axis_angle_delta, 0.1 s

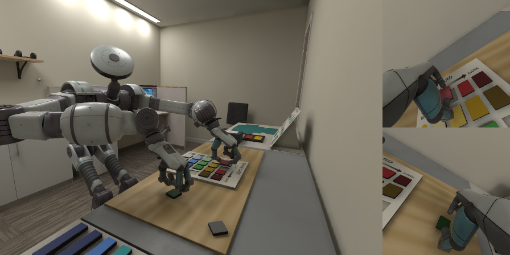R 860 -257 34, -1 0 -100, 100 -10 -1, 26, tips 24 26 133, 25 90 135, 9 54 93. L 918 46 46, 0 1 -100, -99 -16 0, 19, tips 24 -31 133, 26 -85 135, 9 -55 79. Base. Camera 1230 -721 368, -54 82 -19, 83 55 3

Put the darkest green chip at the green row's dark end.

right position: 0.0 0.1 -0.2; rotation: -0.41 -0.91 0.03 0.4; gripper: 2.6; thumb: 0.0 0.0 0.0; index: 0.0 0.0 0.0; middle: 0.0 0.0 0.0
left position: 0.1 -0.5 -0.9; rotation: -0.36 -0.12 -0.93 1.9; gripper: 0.3; thumb: 0.1 -0.6 -0.2; index: 0.1 0.6 -0.2; middle: 0.0 0.0 0.0
base: 0.0 0.0 0.0
